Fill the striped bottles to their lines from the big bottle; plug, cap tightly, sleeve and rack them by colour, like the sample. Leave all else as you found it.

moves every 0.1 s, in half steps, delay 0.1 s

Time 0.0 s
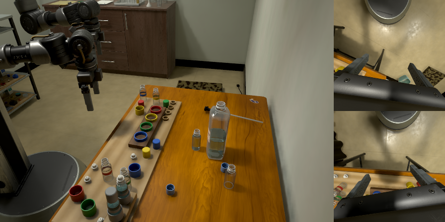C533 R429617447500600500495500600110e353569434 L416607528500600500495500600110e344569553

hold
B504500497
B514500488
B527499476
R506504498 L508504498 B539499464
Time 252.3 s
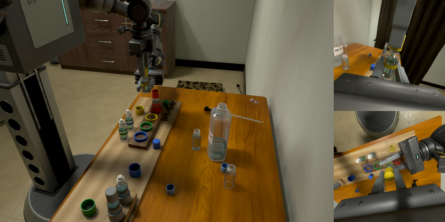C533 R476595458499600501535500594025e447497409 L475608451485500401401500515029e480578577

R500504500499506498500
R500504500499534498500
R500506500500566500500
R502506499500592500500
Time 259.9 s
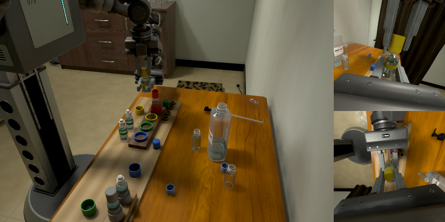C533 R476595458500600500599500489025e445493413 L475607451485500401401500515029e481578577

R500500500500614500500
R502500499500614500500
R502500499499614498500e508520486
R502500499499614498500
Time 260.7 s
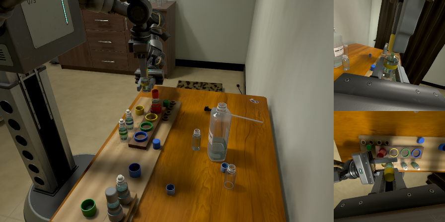C533 R476596458499600501488500401025e449503407 L475607451485500401401500515029e481578577

R501498497499614498500e501506497
R502498499497614499500e499498503
R502498499498614501500
R501498497498614501500e499494503
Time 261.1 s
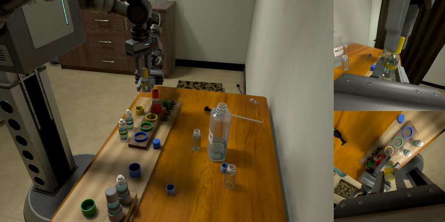C533 R476596458499600501421500439025e450506406 L475607451485500401401500515029e481578577

R501500497497614499500
R501498497497612499500e498490505
R501498497498604501500e498492505
R501498497498596501500
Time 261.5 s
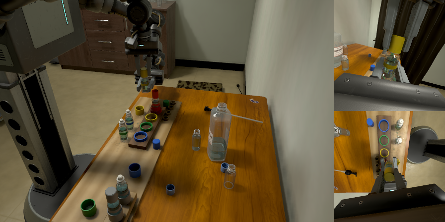C533 R476596458500600501401500512025e450506405 L475607451484500401401500516029e481578577

R501498497498588501500e502504499
R500498500500574500500e497490503
R499498498500546500500
R499498496
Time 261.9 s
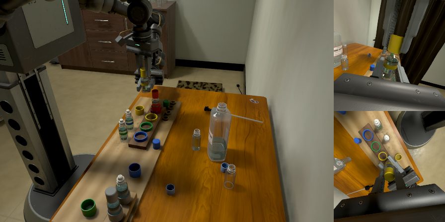C533 R476596458500600501421499561025e450505406 L475607451484500401401500516028e481578577

hold
hold
L501502504500496500524
hold
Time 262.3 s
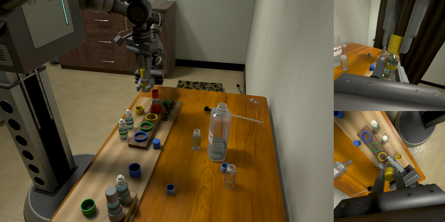C533 R476596458500600501423499564025e450505406 L475607451483500401401500517028e481578577

hold
L502498499
hold
hold
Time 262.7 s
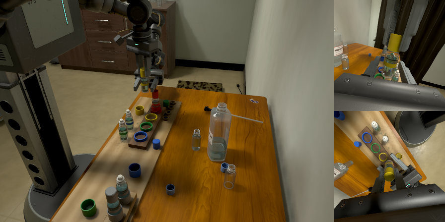C533 R476595458500600501424500565025e450505406 L475607451485500401401500515052e481578577

R500498500500494500500 L500500506
R498496501500484500500 L501500519
R496498506500468500500 L505500543
R491506510500446500500 L511500569
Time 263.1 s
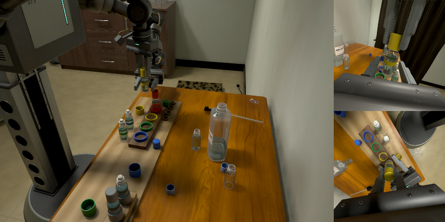C533 R476595458500600501420499559025e450504406 L475607453485500401401500515052e480578578

R487518516500430500500 L518500587
R482532520499420498500e503498525 L526500597
R481542522499416498500 L533502594
R481544522500414500500 L538508584
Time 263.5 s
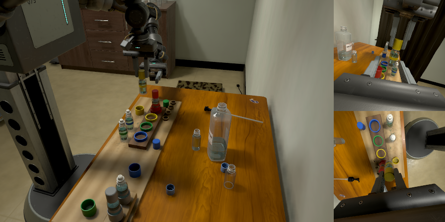C533 R473600461500600500401500514025e450504409 L480607471485501401401500515052e475573591

R478546521500414500500 L533514565
R480544520500414500500 L521516539
R480544520500416500500e505512530 L511512519
R484542519500422500500e503510531
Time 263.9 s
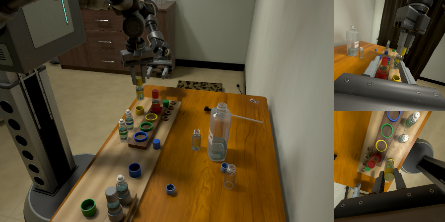C533 R469609465500600500410500456025e451507415 L485610483485500401401500515052e471570599

R488536513500434500500e503508525 L501500502
R492524507500454500500
R496512501502474499500
R498506501502488499500
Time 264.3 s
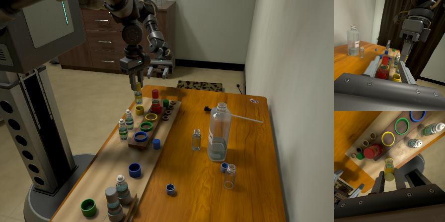C533 R467615468500600500433500425025e452509420 L486610483485500401401500515052e471570599

hold
hold
hold
hold
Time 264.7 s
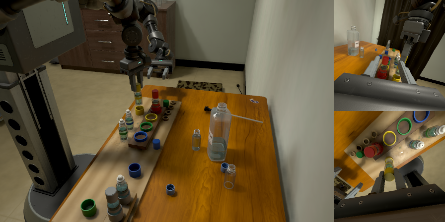C533 R467616468500600501438500422025e452509420 L486610483485500401401500515052e471570599

hold
R500506500
R500512500e506520498
R500522500e510536492
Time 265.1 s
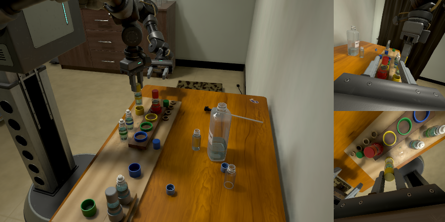C533 R467617468500600501437500422025e452509420 L486610483485500401401500515052e471570599

R500528500e509538496
R502530499e507530502
R500528500
R500530500
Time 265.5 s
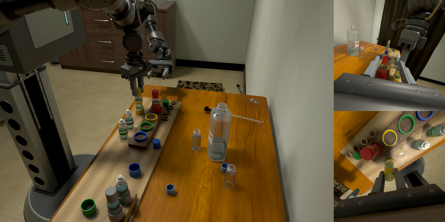C533 R467622468500600501437500422025e454516419 L486610483485500401401500515052e471570599

R500534500
R500530500
R500522500e504526500
R500512500e503518497
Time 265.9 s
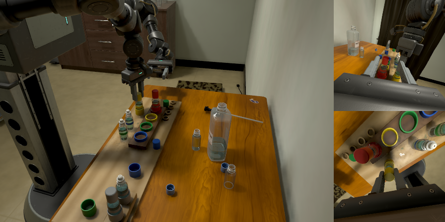C533 R467627468500600500437500422025e455520420 L486610483485500401401500515052e471570599

Re502514495
R500510500500500500500
hold
hold
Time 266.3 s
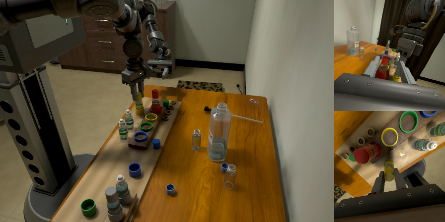C533 R467627468500600500437500422025e455522419 L485610483485500401401500515052e471570599

R499496498500502500500
R501480497500506500500
R506452493500510500500
R513432482500516500500
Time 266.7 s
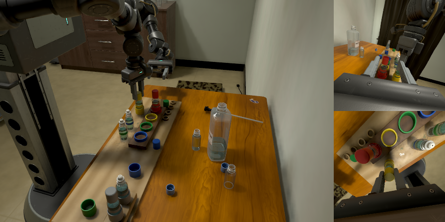C533 R468625468500600500435500424025e455521419 L486610483485500401401500515052e471570599

R526434462500518500500
R539454445500518500500
R552480433500518500500
R552500433500518500500
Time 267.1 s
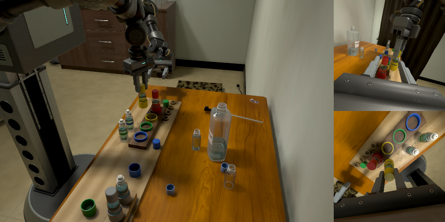C533 R474613460500600500427500432025e453513412 L485610483485500401401500515052e471570599

R537510450500514500500
R521512471500508500500
R508508488
hold
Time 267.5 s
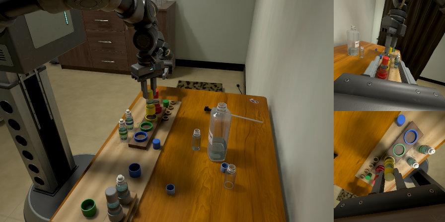C533 R480615451500600500421500439025e453514405 L486610483485500401401500515052e471570599

R500500500
hold
hold
R500504500500502500500
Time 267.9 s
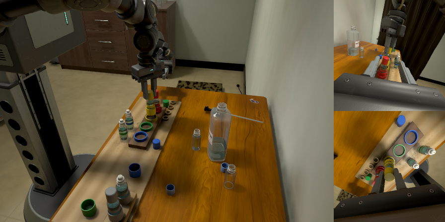C533 R481615451500600500421500439025e453515405 L486610483485500401401500515052e471570599

R500510500
R498520501
R499526503e504510509
R500526500e504512511
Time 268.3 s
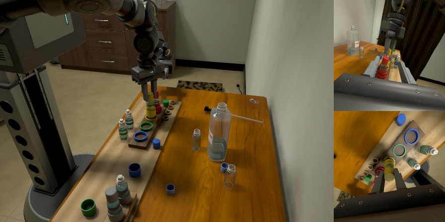C533 R480618451500600500421500439025e453516405 L486610483485500401401500515052e471570599

R500522500e504514505
R499516498
R499512498
hold
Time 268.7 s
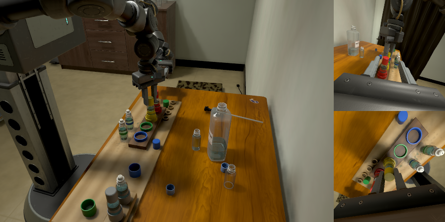C533 R481622451500600500421500439025e454519406 L486610483485500401401500515052e471570599

hold
hold
hold
hold
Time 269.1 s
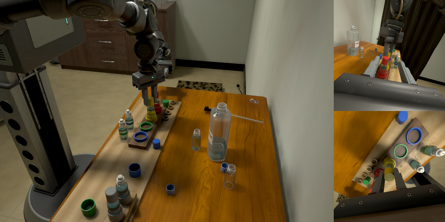C533 R481622451500600500421500439025e454519406 L486610483485500401401500515052e471570599

hold
R500502500500500500516 L501504497506500500489
L502508495515500499500
L508516493528500496500
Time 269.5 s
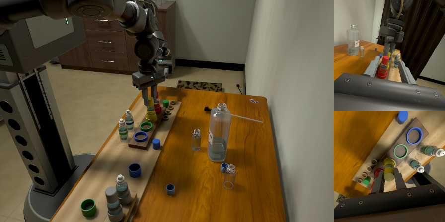C533 R481622451500600500421500439025e454519406 L486611483485503401401499515052e471569599

L509524490540500493500e527450492
L511526489548500492500
R499496498 L509528490552500491500
R499486498500496500500 L510528492553500493500
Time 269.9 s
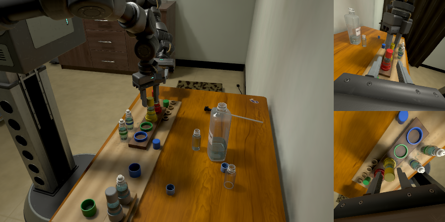C533 R481623451500600500421500439041e454520406 L488616481486531406401499515041e476561598

R500470500500490500500 L511528494553500493500
R498444501500482500500 L511528494555500492500
R494426496500476500505 L513526495554502490500
R482426481500472500500 L511526496554502490500
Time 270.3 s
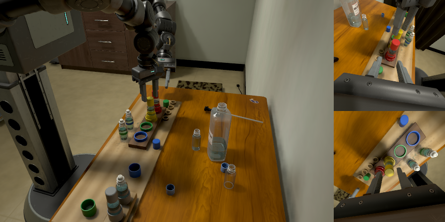C533 R481617451500600500425500434041e453515406 L489621480488559420401499514041e483551590

R468440465500470500500 L511526496555500492500e549442403
R450464446500470500500e482470470 L511524496553500493500e545440391
R436488432500468500500e470468430 L514522497553500493500
R431512425502468499500e471486423 L513522500555500492500
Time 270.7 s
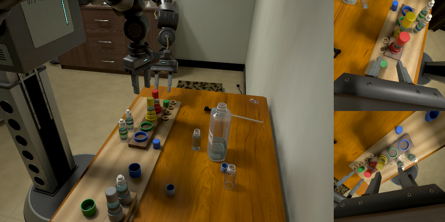C533 R475605445500600500439500420046e448504398 L492626479492584447401500515041e492540572

R432528427502468499500 L511522500555500492500
R440544437500470500500 L509520501552500491500
R451554450499474503500 L506520504547500493500
R466548466499480503500 L505514507537500495500
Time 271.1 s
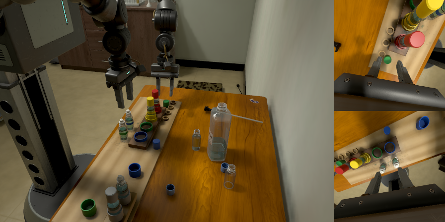C533 R460611430501600500461501408046e443504384 L495630479498599485401500515041e497532547

R480532482500486500500 L502510506525500497500
R491514493 L500504504512500498500
hold
hold
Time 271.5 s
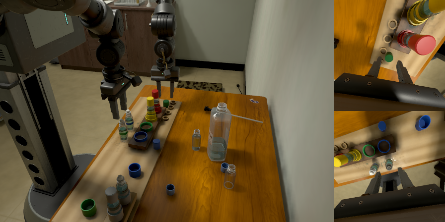C533 R457617426500600500468500405046e443509379 L495632480500600500401500515041e497530532

R501500502
hold
hold
hold
